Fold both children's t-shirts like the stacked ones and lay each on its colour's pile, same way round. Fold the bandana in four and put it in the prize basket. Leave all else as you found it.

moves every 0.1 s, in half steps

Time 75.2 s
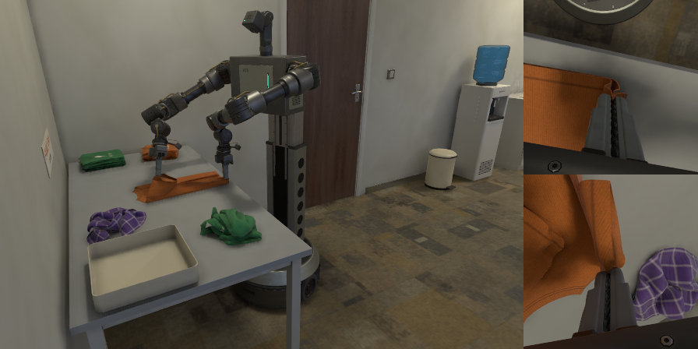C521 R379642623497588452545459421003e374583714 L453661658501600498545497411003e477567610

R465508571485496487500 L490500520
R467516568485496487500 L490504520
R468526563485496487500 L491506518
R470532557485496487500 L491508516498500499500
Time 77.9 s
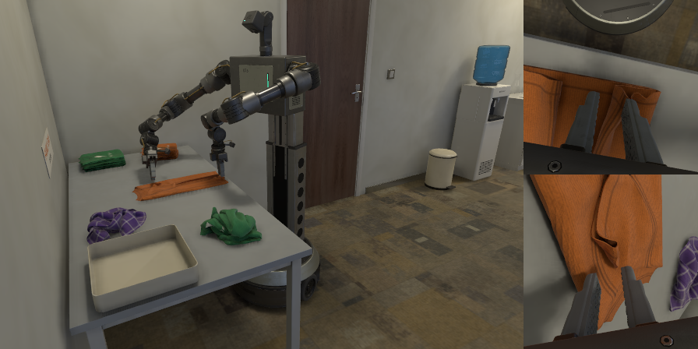C521 R362657657518572433537432437023e373589757 L446660671505600502545500411024e471569622

R488448553518492516500 L502434487500488500500e492434477
R508464553517482520500 L508460469499478502500e504454468
R519478551516476522500 L511480458500472500500e513480465
R518480550516474519500 L509482457499470502500e515478463
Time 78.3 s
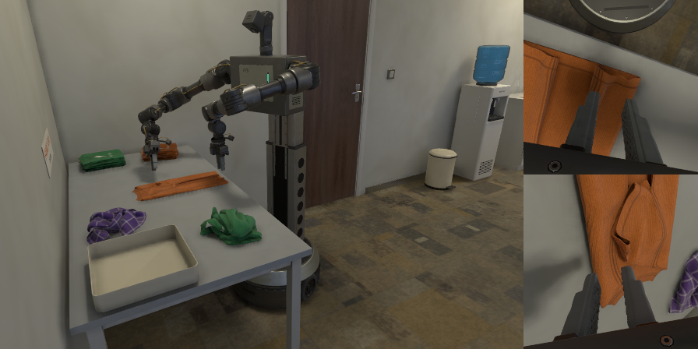C521 R363650666515580443550444435023e370580763 L447652666504600502555500417024e471560616

R518480550516474519500 L508480459497470500500e511468468
R518480553516474519500 L508480459497470500500e514470468
R521478553516472519500 L508480459497470500500e518480466
R521480553515472516500 L510482460499470502500e519480464
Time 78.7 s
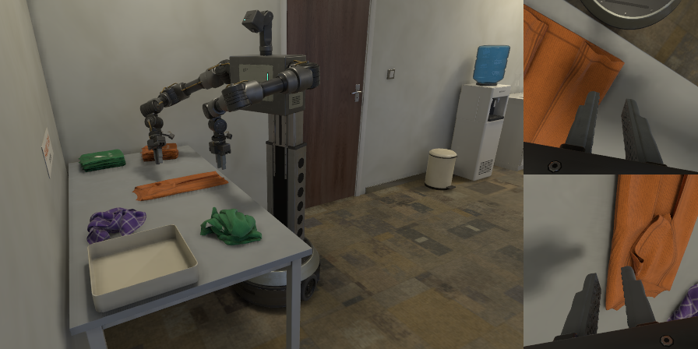C521 R367646677514589456570460441023e368574767 L449648657502600501573499432024e474555609

R520480550517472515500e490470510 L511482458499470502500e517474467
R516478552517472515500 L508480459499470502500e518466469
R516478552517472515500 L508480459499470502500e520470470
R519480551516472512500 L510482460499470502500e519476471
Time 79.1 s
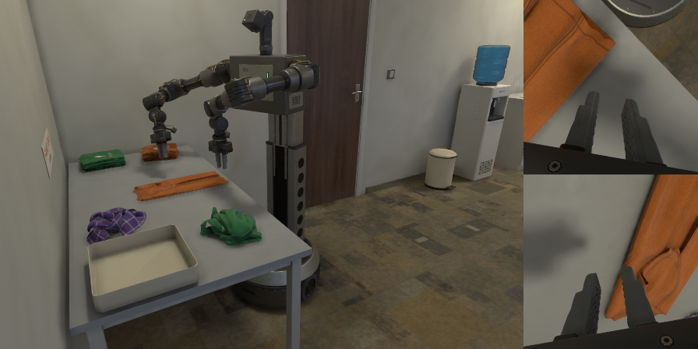C521 R370642686512593466582472451023e367568769 L450644650501600501584499446024e478549603

R520480550516472512500 L510482460499470502500e523486469
R518478550517470510500 L508480459500470500500e527488467
R518478550517470510500e491466498 L508480459500472500500e525486469
R517482547518472509500e489468494 L509484462499474502500
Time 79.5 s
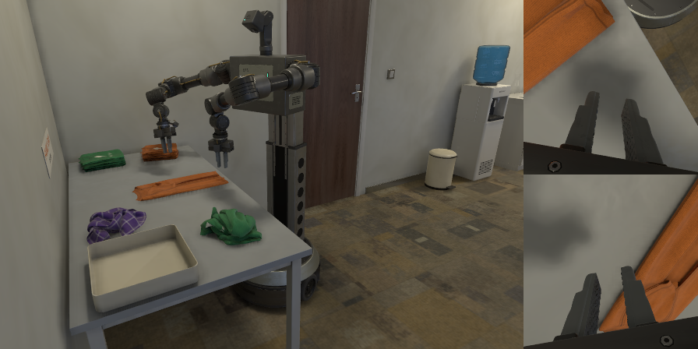C521 R374638697509598481593485468023e366563770 L452640641500600500594500466024e483546597

R511488533512482507500e492476497 L506488475499482502500
R505492514
hold
hold
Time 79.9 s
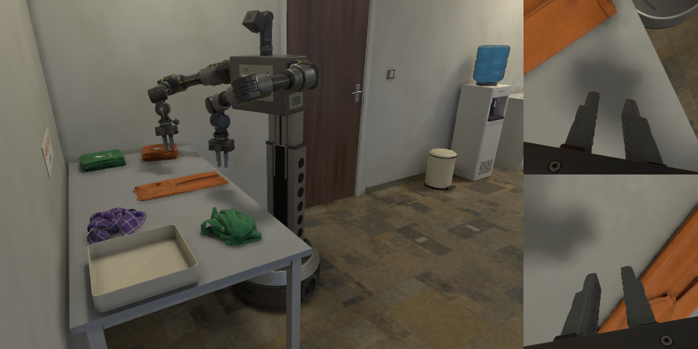C521 R375636701508599485595488472023e365560769 L452639639500600500596500472024e485545594

hold
hold
hold
R504500498 L503500500
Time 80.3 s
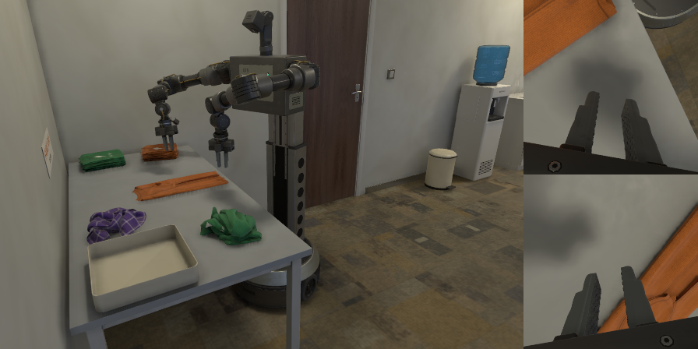C521 R375636700509599485595488472023e365560769 L452639639500600500596500472024e485545594

hold
hold
R500500500
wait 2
B501500496
B503500485
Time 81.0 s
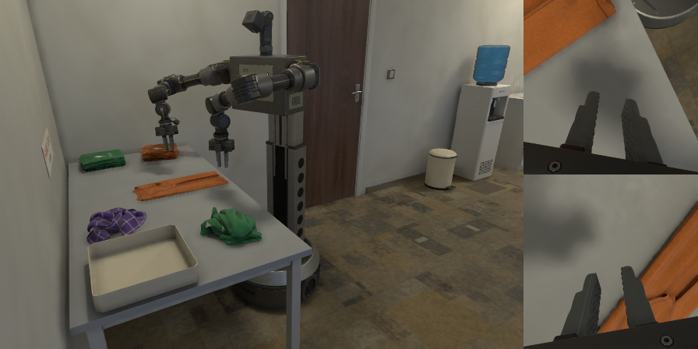C521 R376636700509599485595488472023e365560769 L452639639500600500596500472024e484545594

B506500468
R498500503 B509500452
B511499439
L496500502 B513499430
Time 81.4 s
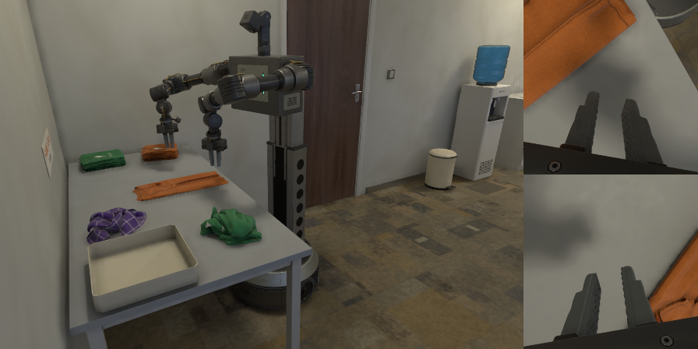C521 R372636715507599484591488461023e370560785 L441639644500600500592500460024e468545596

R501500503 B514499427
B514499429
B512499434
B510499445
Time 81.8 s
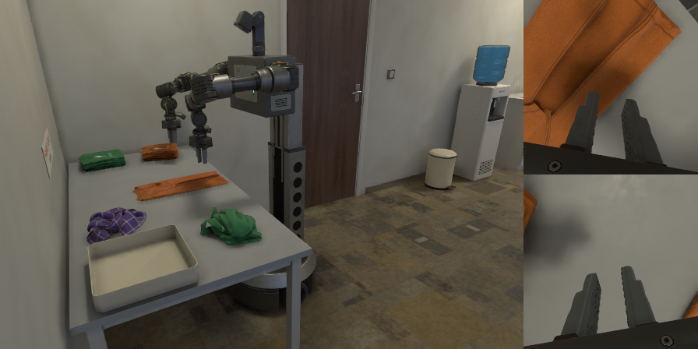C521 R371636741503599483581487443023e384560809 L424639657500600500582500442024e441545605

B508500458
R501500498 B505500476
L503500497
R501498494 L503500495
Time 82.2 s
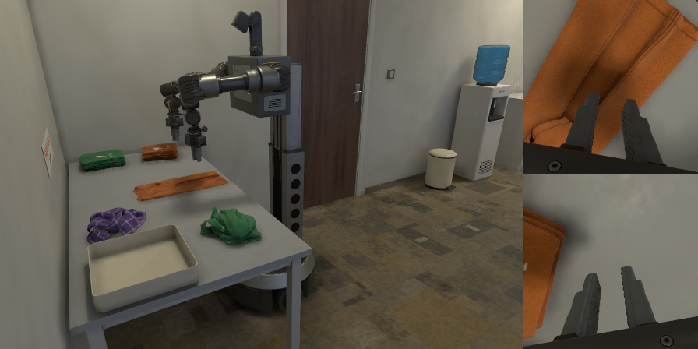C521 R372637751502598483576487436023e390560818 L418639663500600500576500435024e430545610

hold
R500498498
hold
hold
